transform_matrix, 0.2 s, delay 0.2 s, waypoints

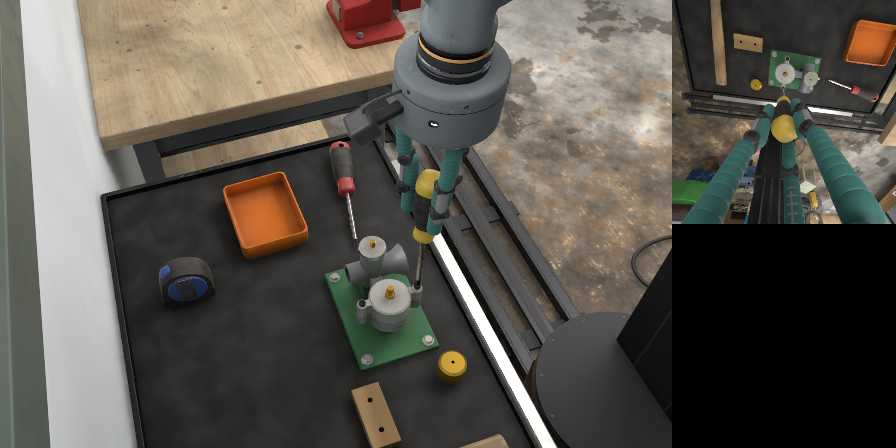R 614 32 1206, 1 -2 -100, 78 -63 2, 31. Base. Camera 850 456 1775, -18 -60 -78, -95 32 -2
matrix: 0.630 0.776 0.008 0.614 0.776 -0.630 -0.021 0.032 -0.012 0.019 -1.000 1.206; gripper: 0.031
base: 0.000 0.000 0.000

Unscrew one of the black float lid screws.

matrix: -0.264 0.964 0.021 0.614 0.964 0.264 -0.005 0.030 -0.010 0.019 -1.000 1.204; gripper: 0.001
base: 0.000 0.001 0.000
